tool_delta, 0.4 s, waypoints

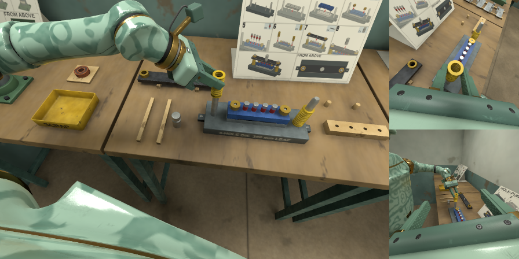R 382 100 177, -91 9 40, 35 -30 89, 110. L 52 309 349, 75 64 17, 22 0 -98, 30. Base. Camera 1330, 0 84 55, 100 0 0

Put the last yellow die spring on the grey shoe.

R500500500 L471500524500500500495 B500500500
